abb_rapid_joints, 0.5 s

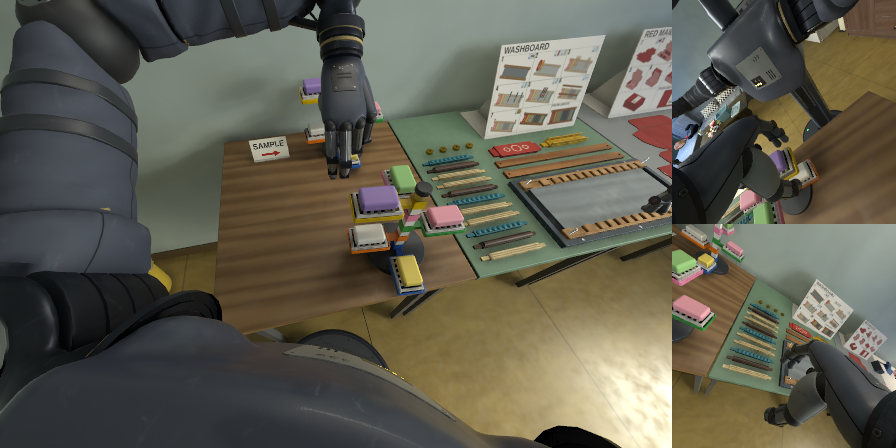R joints 114 94 -91 119 93 -75 12, 430 -401 1099, 0 0 -100, 97 26 0, 70, tips 15 4 125, 23 89 126, 6 89 125, -10 40 66, -21 39 60. L joints 110 35 -96 94 145 -98 -92, 407 118 1112, -2 0 -100, 91 42 -2, 58, tips 15 -10 124, 23 -83 125, 6 -83 125, -10 -40 66, -22 -39 58. Torso joints 679. Base. Head 18 57. Camera 116 22 1376, 51 17 -84, 31 -95 0
T_ROB_R: MoveAbsJ [114.4,94.0,-90.7,118.9,93.1,-75.1,11.6], vmax, fine, tool0;
T_ROB_R: g_MoveTo 70.4;
T_ROB_R: Set_thumb [14.9,3.8,124.6];
T_ROB_R: Set_index [23.3,89.3,125.6];
T_ROB_R: Set_middle [6.0,89.1,125.1];
T_ROB_R: Set_ring [-10.0,40.1,65.8];
T_ROB_R: Set_little [-21.3,38.9,59.8];
T_ROB_L: MoveAbsJ [110.0,35.4,-95.6,93.8,144.9,-98.5,-92.3], vmax, fine, tool0;
T_ROB_L: g_MoveTo 58.3;
T_ROB_L: Set_thumb [14.9,-10.1,124.2];
T_ROB_L: Set_index [23.4,-83.3,125.3];
T_ROB_L: Set_middle [6.2,-83.5,125.2];
T_ROB_L: Set_ring [-9.9,-40.3,65.8];
T_ROB_L: Set_little [-21.6,-39.4,58.1];
Set_torso [678.6];
Set_base [0.0,0.0,0.0];
Set_head [18.0,57.4];

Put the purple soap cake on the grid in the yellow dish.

T_ROB_R: MoveAbsJ [114.5,93.9,-90.6,118.9,93.1,-75.3,11.7], vmax, fine, tool0;
T_ROB_R: g_MoveTo 70.6;
T_ROB_R: Set_thumb [14.9,3.5,124.6];
T_ROB_R: Set_index [23.3,89.5,125.6];
T_ROB_R: Set_middle [6.0,89.2,125.1];
T_ROB_R: Set_little [-20.9,39.2,59.1];
T_ROB_L: MoveAbsJ [110.5,37.9,-95.6,93.5,144.9,-101.4,-93.6], vmax, fine, tool0;
T_ROB_L: g_MoveTo 58.1;
T_ROB_L: Set_thumb [14.9,-10.5,124.2];
T_ROB_L: Set_index [23.9,-82.8,125.2];
T_ROB_L: Set_middle [6.2,-83.7,125.3];
T_ROB_L: Set_ring [-9.9,-40.3,66.0];
T_ROB_L: Set_little [-21.3,-39.5,58.7];
Set_base [-0.2,0.0,0.0];
